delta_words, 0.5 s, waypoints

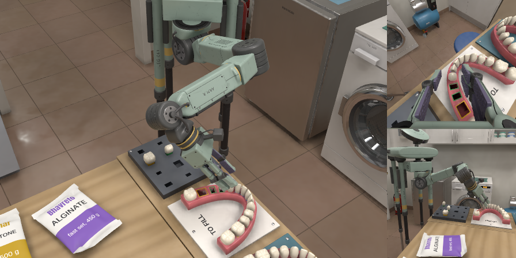R 97 866 794, 66 74 -10, -16 1 -99, 44. Base. Camera 933, 1 66 75, 100 -1 0

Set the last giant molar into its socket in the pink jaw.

R left 147 up 20 away 77 tipnear 2 cw 32 tipright 3 B500500500
